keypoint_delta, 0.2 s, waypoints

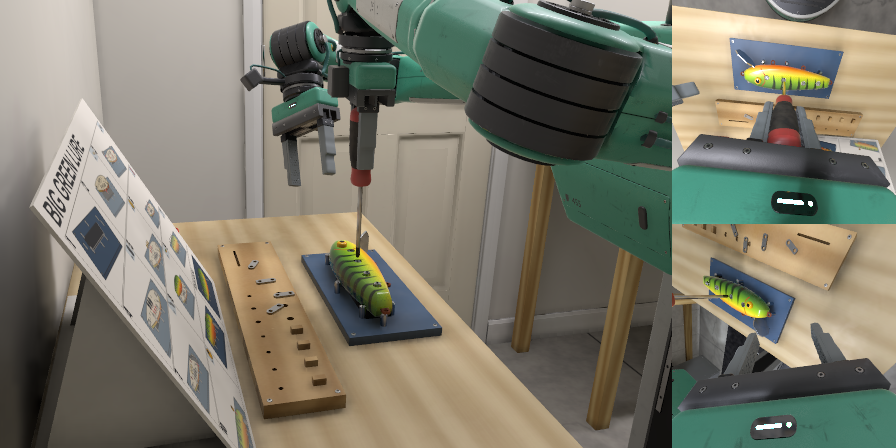R -31 276 993, 13 87 -48, -68 43 59, 70. L 40 205 825, 0 100 0, 20 0 -98, 29. Base. Camera 387, 1 34 94, 100 -3 0

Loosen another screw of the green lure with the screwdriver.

R500500500 L500502502487500509514500490 B500500500
